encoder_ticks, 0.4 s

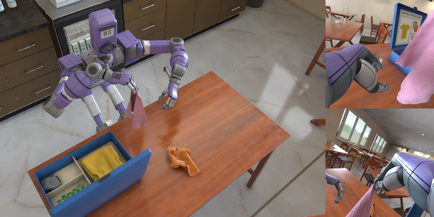R joints 136 46 -53 117 73 -67 50, 520 -38 404, 39 44 -81, 73 39 57, 0, tips 14 40 126, 22 51 126, 3 47 126, -13 47 122. L joints 118 68 -73 111 110 -40 32, 536 121 194, -12 -71 -69, -95 28 -12, 40, tips 15 -19 125, 21 -74 125, 4 -74 126, -12 -75 121. Torso joints 262. Base. Camera 1401 -586 1486, -49 41 -77, 61 79 3
3594,2574,1445,3382,2882,1286,2611,0,14,40,126,22,51,126,3,47,126,-13,47,122,3392,2821,1214,3316,3299,1587,2413,40,15,-19,125,21,-74,125,4,-74,126,-12,-75,121,262,0,0,2048

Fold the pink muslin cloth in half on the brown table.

3542,2592,1486,3304,3071,1370,2372,0,17,57,120,20,40,122,4,43,124,-13,48,122,3421,2783,1189,3290,3308,1576,2430,40,15,-19,125,21,-74,125,4,-74,126,-12,-75,121,262,0,0,2048
